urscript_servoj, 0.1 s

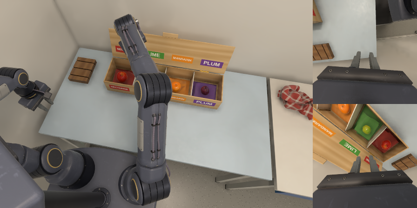R joints -26 52 1 55 -30 68 -10, 636 -8 286, 31 -2 -95, -65 72 -23, 25. L joints 18 -8 5 123 -21 61 74, 291 319 242, 0 -1 -100, -98 20 0, 26. Torso joints 566. Base. Camera 37 -225 1003, 42 8 -90, 19 -98 0
servoj([-0.4591, 0.8991, 0.0163, 0.9585, -0.5163, 1.1922, -0.1750]) # right
rq_move(196) # right
servoj([0.3216, -0.1376, 0.0846, 2.1554, -0.3684, 1.0674, 1.2979]) # left
rq_move(195) # left
set_torso([0.566])
set_base([0.000, 0.000, 0.0000])

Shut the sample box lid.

servoj([-0.4244, 0.8585, 0.0339, 0.9685, -0.5471, 1.1779, -0.3293]) # right
set_base([0.000, 0.000, 0.0003])
